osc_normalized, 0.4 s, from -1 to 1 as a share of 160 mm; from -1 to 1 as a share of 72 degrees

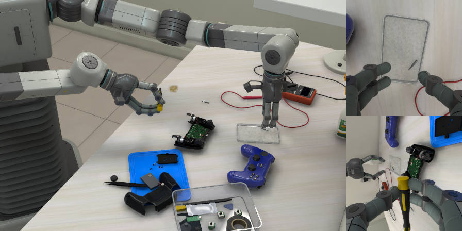R 492 424 876, 34 80 -50, -15 -48 -86, 10, tips 0 -14 144, 12 13 146, -12 13 146. L 595 742 817, -1 0 -100, -93 36 1, 39, tips 0 29 145, 12 -27 147, -12 -27 147. Camera 1587 58 1738, -74 28 -62, 35 94 1

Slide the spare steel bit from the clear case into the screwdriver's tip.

[0.000, 0.000, 0.000, 0.000, 0.000, 0.000, 1.00, 0.000, 0.000, 0.000, 0.000, 0.000, 0.000, 0.000, 0.000, 0.000, -0.001, -0.015, -0.103, 0.008, 0.013, -0.191, 0.39, 0.000, 0.000, 0.000, 0.000, 0.000, 0.000, 0.000, 0.000, 0.000]
